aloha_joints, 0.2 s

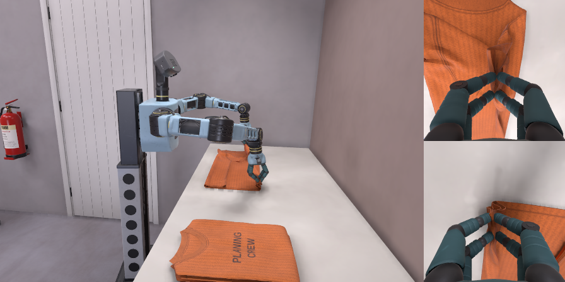R joints 93 37 -105 95 -96 73 63, 520 -147 51, 14 -1 -99, -99 5 -14, 0, tips 18 -10 128, 19 5 127, -19 8 128, -19 -8 128. L joints 102 57 -107 87 -85 79 22, 542 328 113, 9 -1 -100, 99 -12 9, 0, tips 18 11 129, 19 -4 127, -19 -7 128, -19 9 128. Torso joints 647. Base. Camera 213 -1352 544, 6 97 -24, 100 -6 1
[1.783, 0.987, -1.866, 1.513, -1.485, 1.379, 0.383, 0.00, 0.018, 0.011, 0.129, 0.019, -0.004, 0.127, -0.019, -0.007, 0.128, -0.019, 0.009, 0.128, 1.620, 0.652, -1.830, 1.667, -1.683, 1.274, 1.092, 0.00, 0.018, -0.010, 0.128, 0.019, 0.005, 0.127, -0.019, 0.008, 0.128, -0.019, -0.008, 0.128, 0.647, 0.000, 0.000, 0.000]

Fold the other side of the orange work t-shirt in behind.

[1.787, 1.014, -1.871, 1.557, -1.506, 1.364, 0.430, 0.00, 0.018, -0.012, 0.115, 0.019, 0.026, 0.103, -0.019, 0.026, 0.103, -0.019, -0.025, 0.103, 1.622, 0.666, -1.835, 1.700, -1.710, 1.261, 1.123, 0.00, 0.018, 0.013, 0.115, 0.019, -0.025, 0.104, -0.019, -0.026, 0.103, -0.019, 0.026, 0.103, 0.647, 0.000, 0.000, 0.000]
